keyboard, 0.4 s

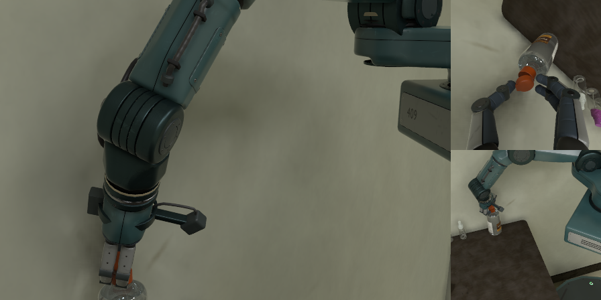R -133 312 619, -22 88 43, -6 42 -90, 29, tips 0 -22 122, 10 21 123, -10 20 123. Camera 484, 0 26 97, 100 0 0

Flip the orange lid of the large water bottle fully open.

> r1 s5 k13 z11
